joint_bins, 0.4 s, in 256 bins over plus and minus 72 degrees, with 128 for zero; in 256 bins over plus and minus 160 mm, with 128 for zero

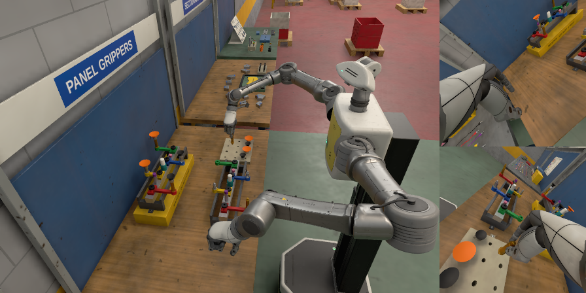R joints 65 73 -74 91 125 -55 -65, 622 -352 159, -1 1 -100, 15 99 0, 2, tips 16 37 134, 17 63 135, 7 49 68, -11 46 60. L joints 94 117 -103 121 95 -41 11, 503 551 334, 0 0 -100, -98 20 0, 26, tips 14 -21 134, 16 -80 136, 7 -47 80, -11 -44 71. Torso joints 844. Base. Camera 372 1093 1134, 18 -79 -58, -98 -19 -5

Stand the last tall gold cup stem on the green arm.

138 116 126 132 119 134 150 0 128 128 128 128 128 128 128 128 128 128 128 128 128 128 128 128 128 128 128 65 128 128 128 128 128 128 128 128 128 128 128 128 129 128 128 128
